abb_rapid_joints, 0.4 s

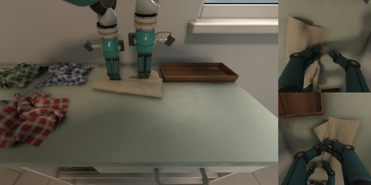R joints 85 26 -80 72 78 -76 -115, 528 -17 847, 11 0 -99, -99 1 -11, 0, tips 0 -4 141, 12 6 144, -12 6 144. L joints 87 32 -91 68 -94 66 57, 559 91 819, 12 0 -99, 99 2 12, 20, tips 0 19 145, 12 -18 146, -12 -18 146. Torso joints 486. Base. Head 0 42. Camera 192 0 1049, 74 0 -67, 0 -100 0
T_ROB_R: MoveAbsJ [85.4,26.0,-80.4,71.7,78.4,-75.7,-114.7], vmax, fine, tool0;
T_ROB_R: g_MoveTo 0.0;
T_ROB_R: Set_thumb [0.0,-4.5,141.4];
T_ROB_R: Set_index [11.5,5.9,144.2];
T_ROB_R: Set_middle [-11.5,6.4,144.4];
T_ROB_L: MoveAbsJ [86.8,32.3,-90.6,67.9,-93.5,65.7,56.5], vmax, fine, tool0;
T_ROB_L: g_MoveTo 19.7;
T_ROB_L: Set_thumb [0.0,19.1,145.2];
T_ROB_L: Set_index [11.5,-17.6,146.1];
T_ROB_L: Set_middle [-11.5,-17.9,146.2];
Set_torso [485.7];
Set_base [0.0,0.0,0.0];
Set_head [-0.1,42.0];

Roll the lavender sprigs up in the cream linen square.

T_ROB_R: MoveAbsJ [85.5,25.8,-80.4,71.0,78.3,-75.5,-115.2], vmax, fine, tool0;
T_ROB_R: Set_thumb [0.0,11.5,132.1];
T_ROB_R: Set_index [11.5,-7.1,137.6];
T_ROB_R: Set_middle [-11.5,-8.4,137.2];
T_ROB_L: MoveAbsJ [86.6,32.2,-90.7,67.8,-93.7,65.5,56.5], vmax, fine, tool0;
T_ROB_L: g_MoveTo 20.5;
T_ROB_L: Set_thumb [0.0,19.0,145.0];
T_ROB_L: Set_index [11.5,-18.1,146.4];
T_ROB_L: Set_middle [-11.5,-17.6,146.4];
